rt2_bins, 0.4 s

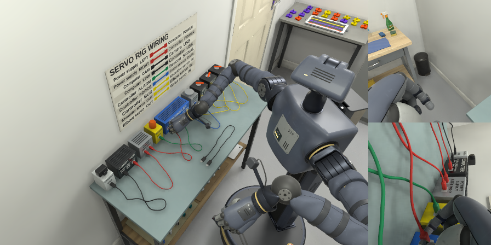R 497 -401 43, 40 -52 -75, 79 62 0, 1, tips 16 36 124, 16 58 125, 6 45 63, -10 43 56, -22 42 51. L 500 261 382, 22 -41 -88, -91 -42 -3, 9, tips 16 -30 124, 15 -64 125, 6 -43 74, -10 -40 66, -22 -39 59. Base. Camera 704 581 1172, -18 -66 -73, -96 27 0

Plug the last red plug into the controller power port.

0 130 122 128 128 128 153 255 129 138 123 131 119 122 128 128 128 128 128 128 128 128 128 128 128 128 128 128 128 231 128 128 128 128 128 128 128 128 128 128 128 128 128 128 128 128 128 128
